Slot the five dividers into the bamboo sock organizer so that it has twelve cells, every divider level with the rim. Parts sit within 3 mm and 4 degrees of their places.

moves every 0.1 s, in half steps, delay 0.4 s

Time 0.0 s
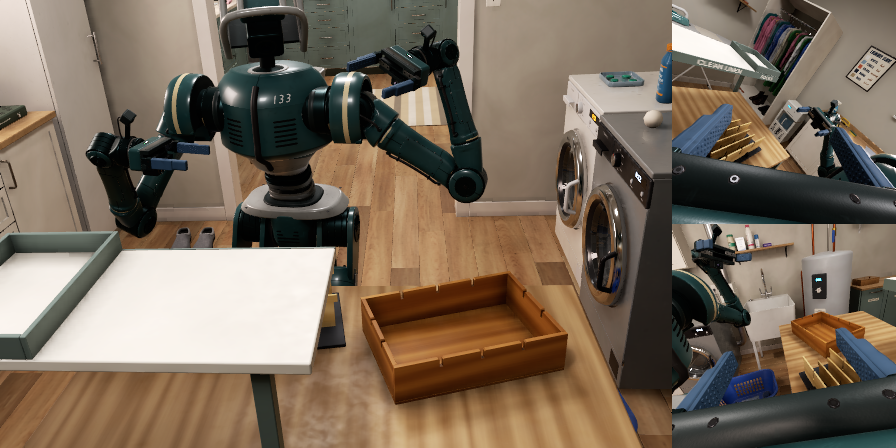C526 R418614570598506481482491402110e357673623 L510582584419506442443468576110e567652602

hold
B499503497
B497509488
B494517476
B491525465
B489530459
B489531458
B491528462
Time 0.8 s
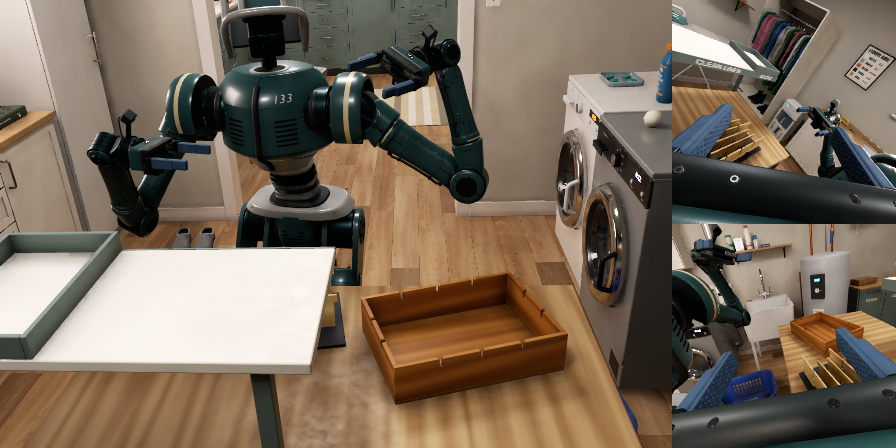C526 R418614571598506479479491403110e359673624 L510582583418506443445468577110e568652600

B492523469
B495516479
B498507490
hold
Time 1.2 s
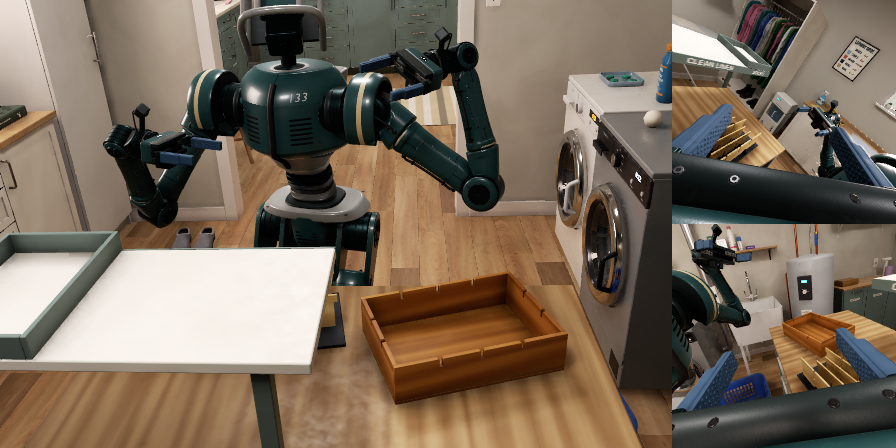C526 R423614577594507468468491406110e368673636 L515582578412506453454468583110e573652589

hold
hold
hold
hold
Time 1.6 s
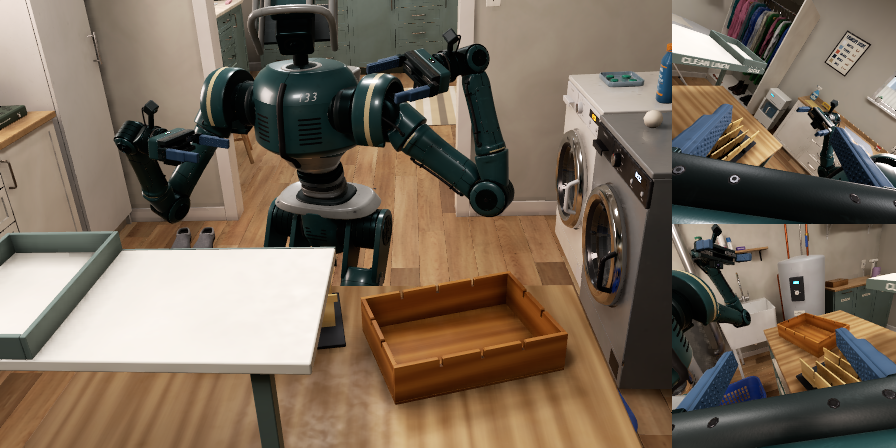C526 R425614578593507463463491407110e375673642 L517583575409506458458468585110e576652581

hold
L487516481500504494460
L474532457499508486460
L460546436499510480460
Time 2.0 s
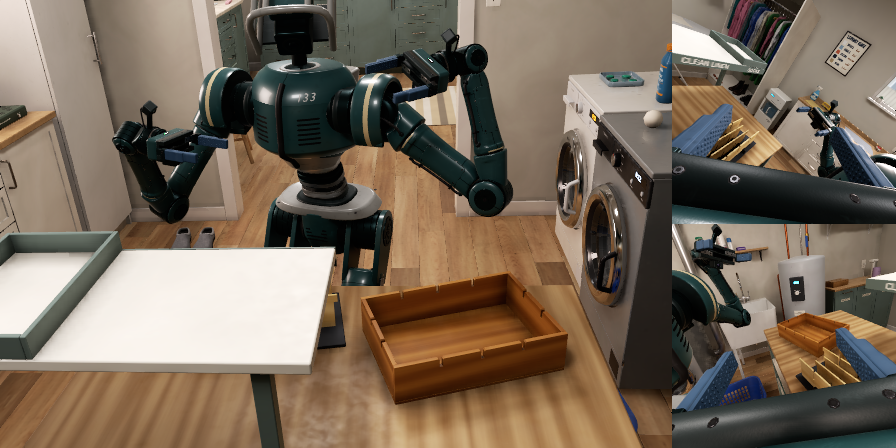C526 R424614578593507463464491407110e374673642 L517582575410506458458468585110e576652582

L454556426497512478460
L448564423497514476460
L444566423497514476460
L442566427497514474460
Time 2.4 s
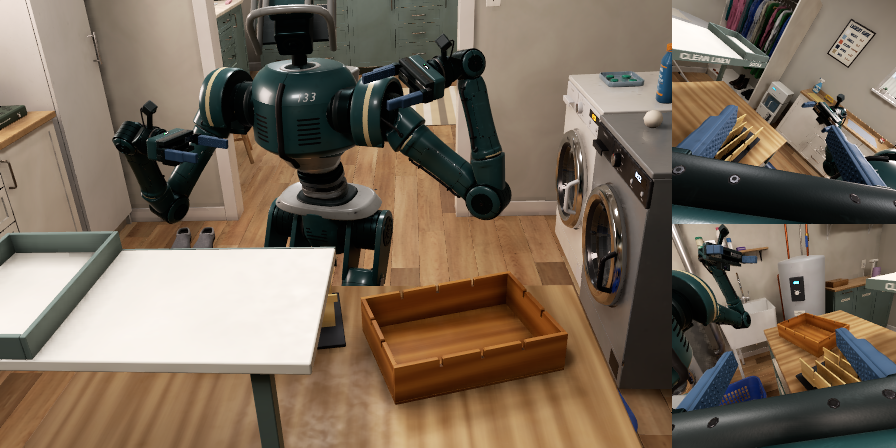C526 R424614578593507463463491407110e375673642 L513587569409512461459471587095e575653582

L440566431497512474460
L434568434497512474468
L432568438497514476500
L431568444497514476500
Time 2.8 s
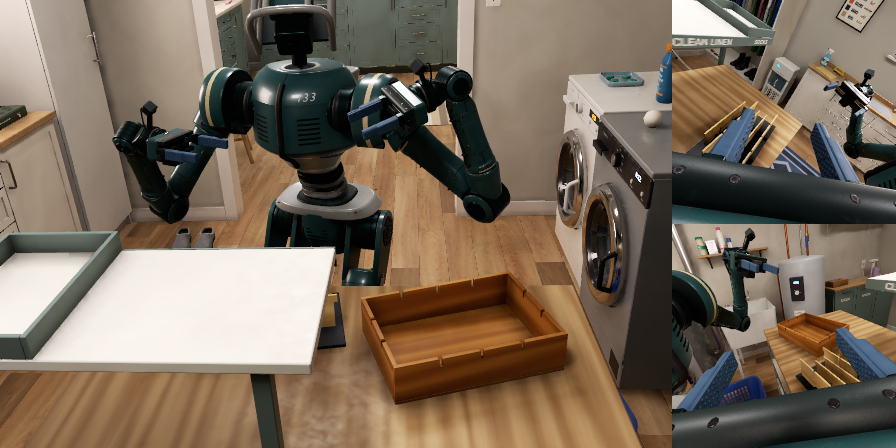C526 R424614578593507463463491407110e375672642 L502600553408527470464479591059e574656584

L433570446497512476500e497446454
L431570450497510476500e465480440
L427570452497510478500e438506431
L423570454497512478500e422516432
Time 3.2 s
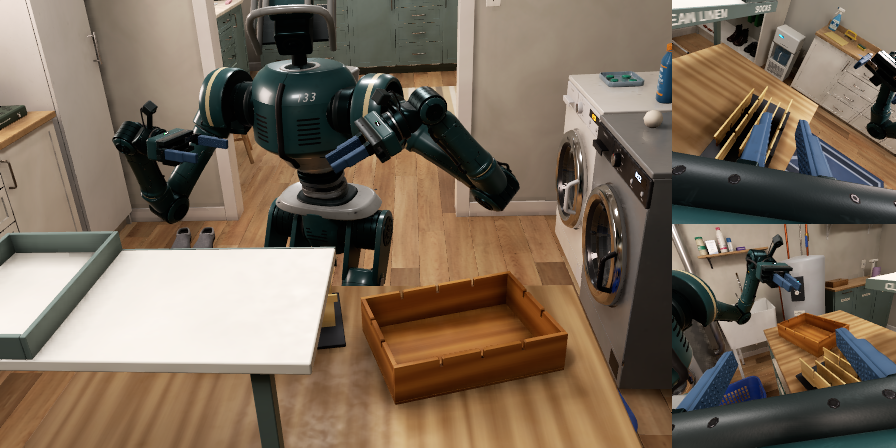C526 R424614578593507463463491407110e375673642 L488614539412543479471487595023e578647580

L419572456497512476500
L420570458497512476500
L420570458497512476500
L422570458497512478500
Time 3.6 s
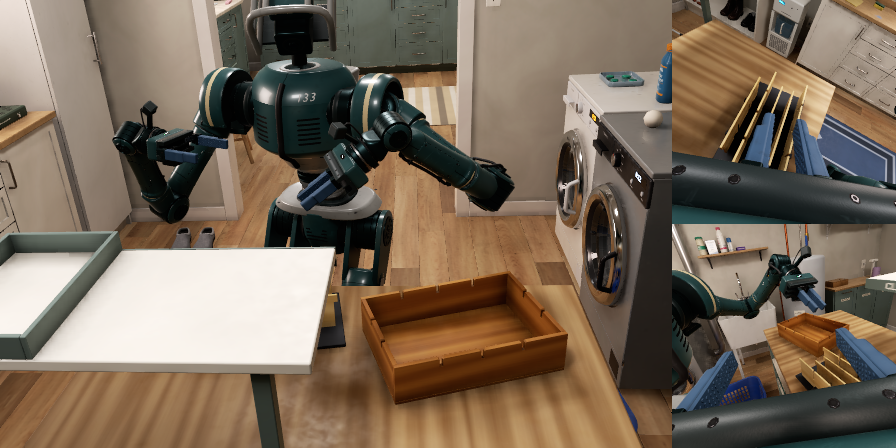C526 R424614578593507463463491407110e375673642 L473629529419557486478493597022e572641568

L426568460497510478500
L446562471497506484500
L471552482497504490500
L490532493
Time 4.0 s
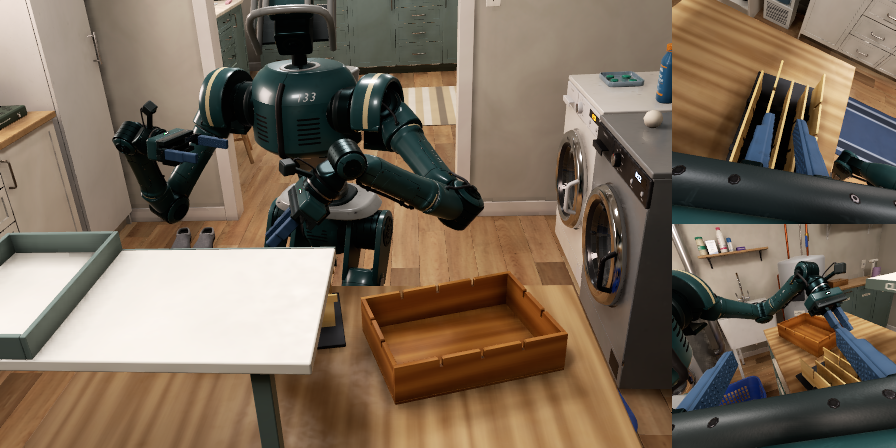C526 R424614578593507463463491407110e375672642 L456644520429570492487497599022e554645556

hold
hold
hold
L500520498504500500500
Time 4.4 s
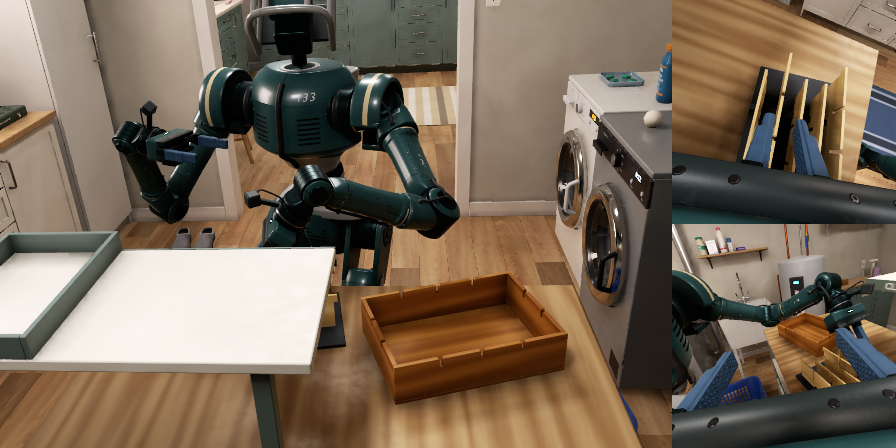C526 R424614578593507463463491407110e375672642 L447657515437577495492500600022e541647552

L496542498508500500500
L494556498510500499500
L496554500508500500500
L498550500
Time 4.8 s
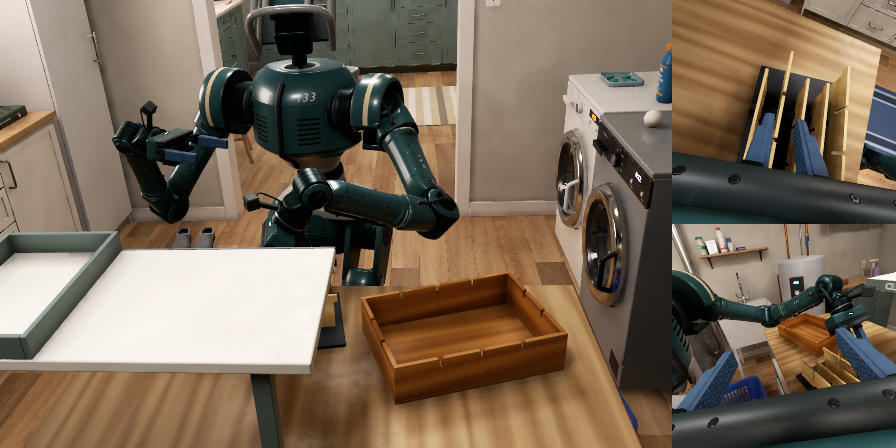C526 R424614578593506463463491407110e375672642 L446658515437577495492500600022e540647552

L498548500502500500500
L500544498
L500540500
L500522500
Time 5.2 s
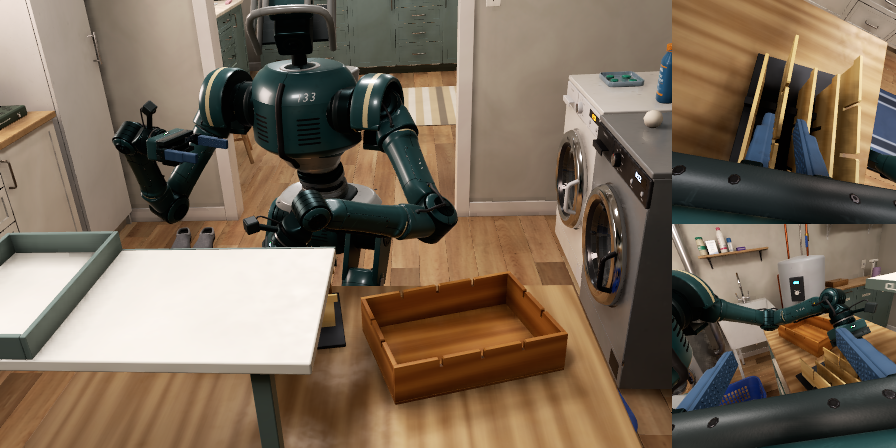C526 R424614578593506463463491407110e375672642 L445669515437578500492494599022e540651554

L500508500
hold
L500500500500500500478
hold
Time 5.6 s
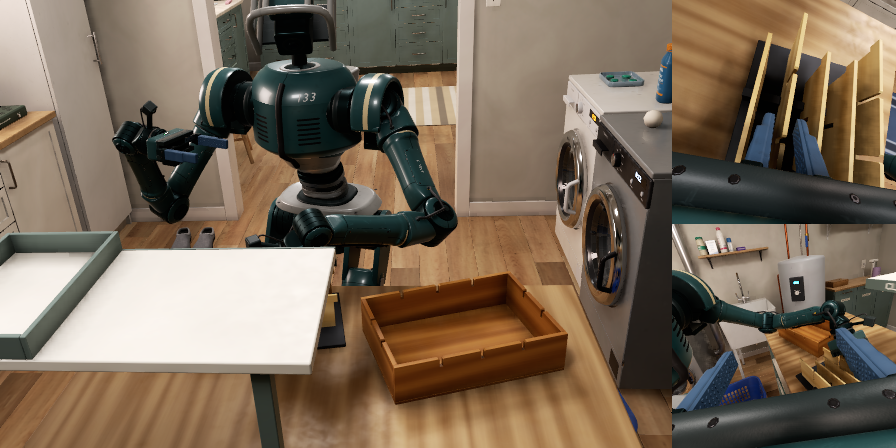C526 R424614578593507463463491407110e375672642 L445678515437578500492493599022e540654556

hold
hold
hold
hold
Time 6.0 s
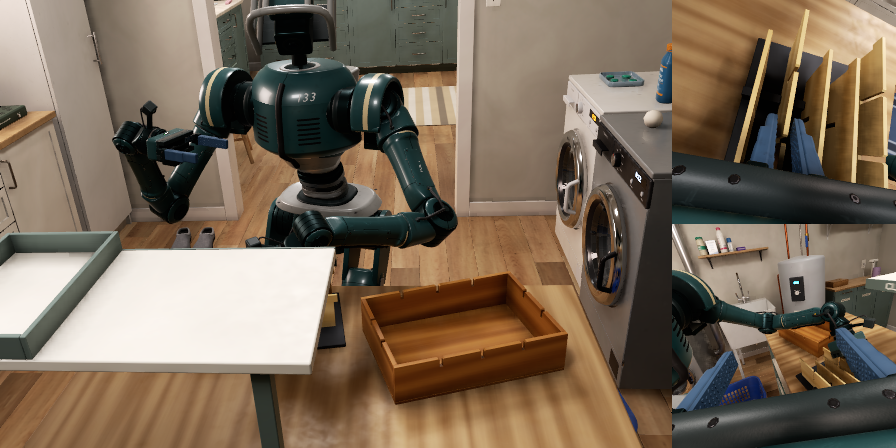C526 R424614578593506463463491407110e375672642 L445678515437578500492493599011e540654556

hold
hold
L500472504
L500442504
L498412504
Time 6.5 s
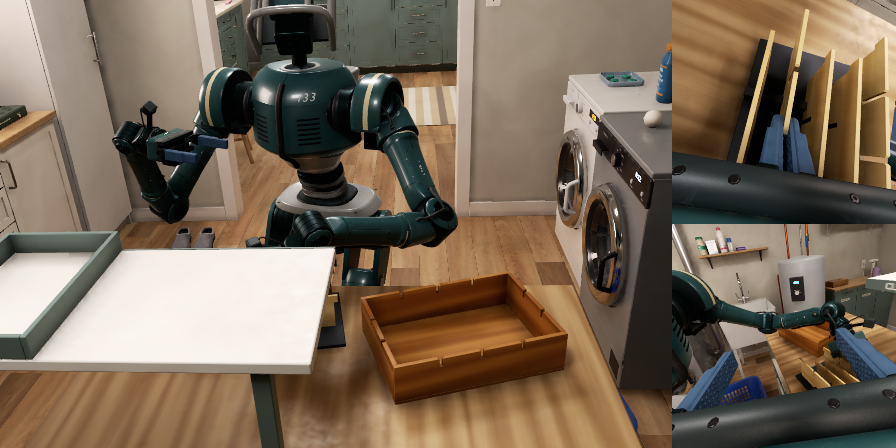C526 R424614578593507463463491407110e375672642 L445678515437578499492494599004e540654556

L502398500e487466477
L516392495500498500500e493462476
L534402490
L565438480498498500500
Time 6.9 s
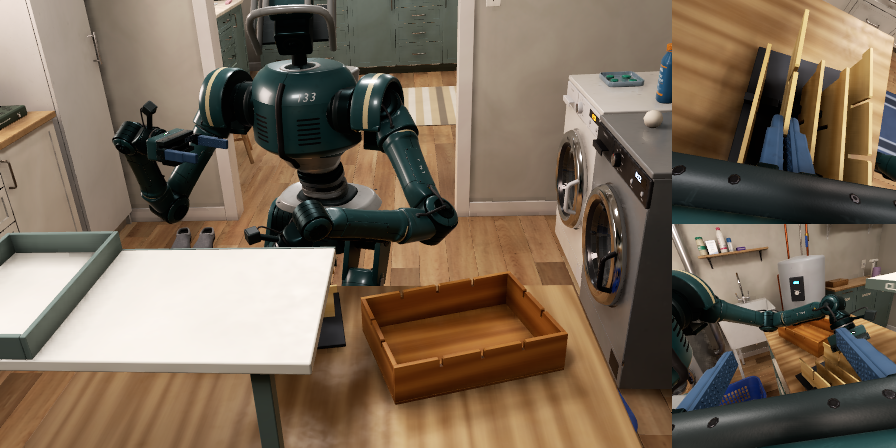C526 R424614578593507463463491407110e375672642 L445670515437578500492493599004e540652555

L595472473496496500500
L611496470496494500500
L611502470496496498500
L610504468496496498500
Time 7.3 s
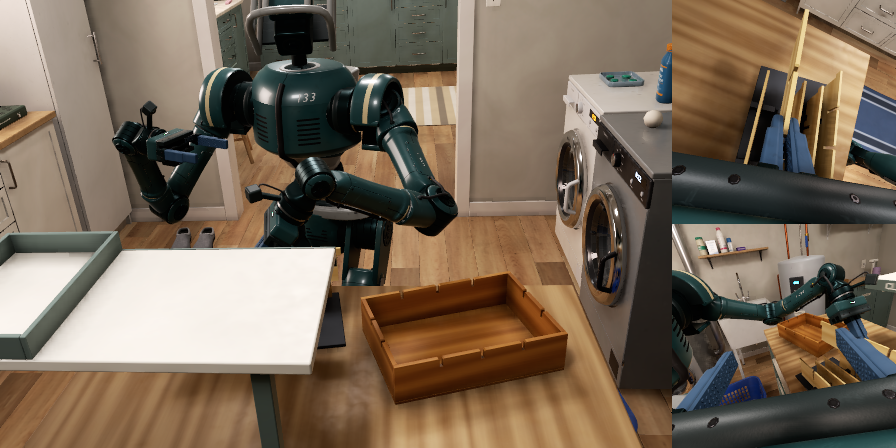C526 R424614578593506463463491407110e375673642 L450649514437578499491493599004e539644550

L610504466496494498500
L610502468496494498500
L609502470496496498500e554484535
L608504468496496498500
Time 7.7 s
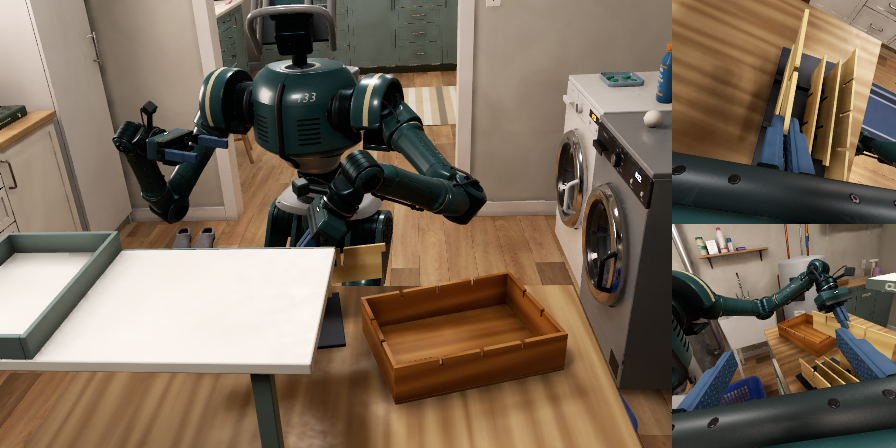C526 R424614578593506463464491407110e374673642 L473648508437578495488497599004e555641555

L612504468496494498500
L610502468496494500500
L610502468496496500500
L610504468496496498500
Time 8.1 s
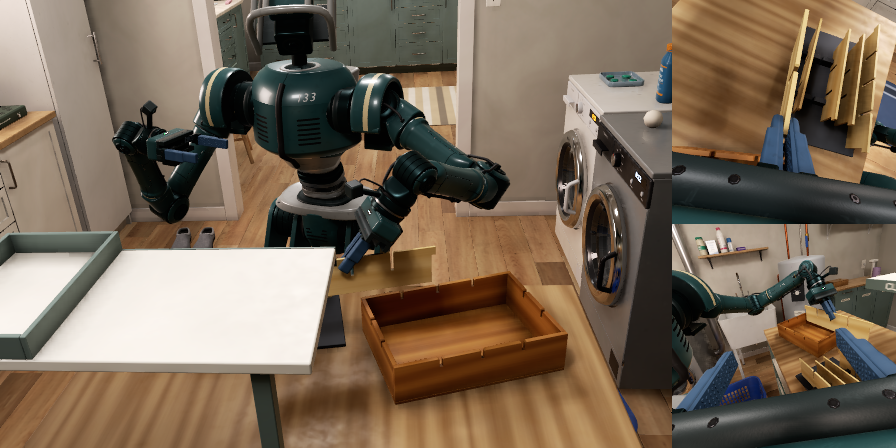C526 R424614578593506463463491407110e375673642 L496648501438578490484500599004e568637562

L608504468496494498500
L608506468496494498500
L601512470496496498500
L569526480498496498500
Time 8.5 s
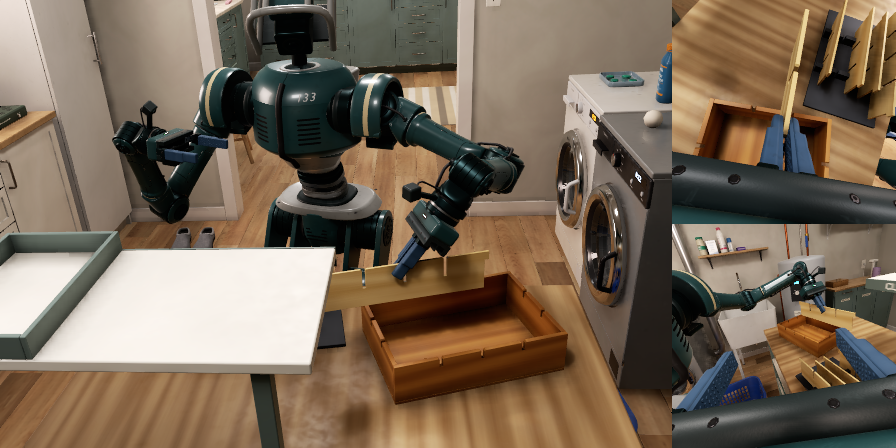C526 R424614578593506463463491407110e375673642 L520649495438577486481503598004e577632569

L536538490
L512528497
hold
L500500500
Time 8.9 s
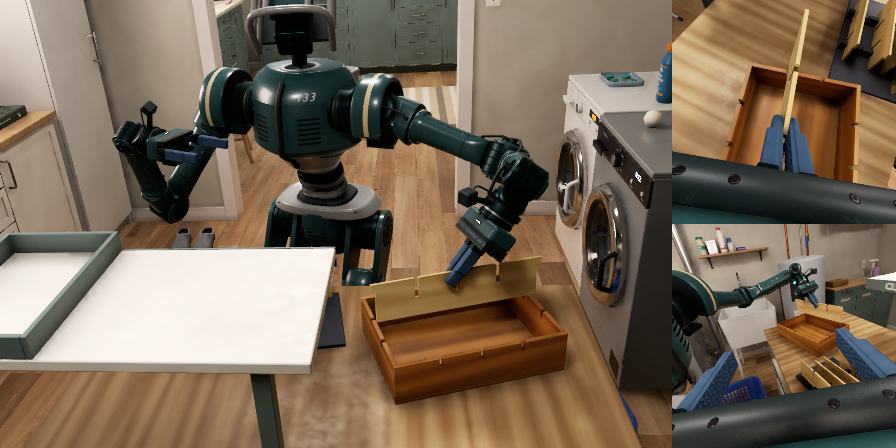C526 R424614578593507463463491407110e375673642 L541651489439577481477506597004e581628572

hold
L500502500
L496512500500502498500
L494522502500502496500
L494526502500502496500
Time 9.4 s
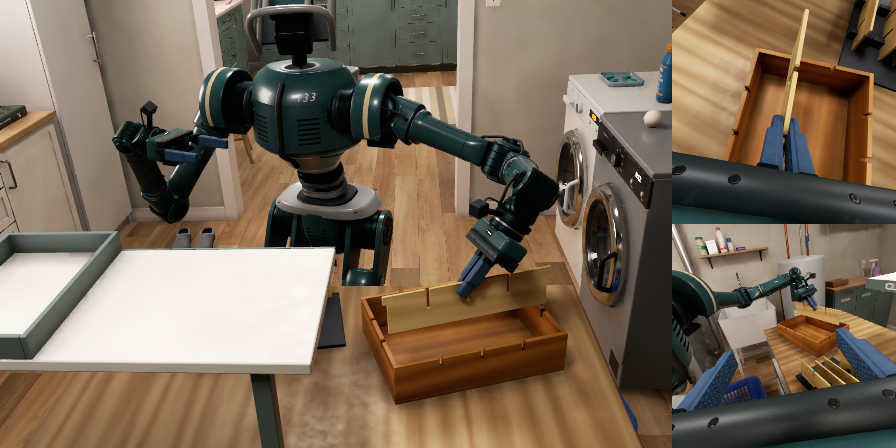C526 R424614578593507463463491407110e375673642 L544656488439577481476506597004e581629572

L498526500
L500526500
L500524500
L498518500
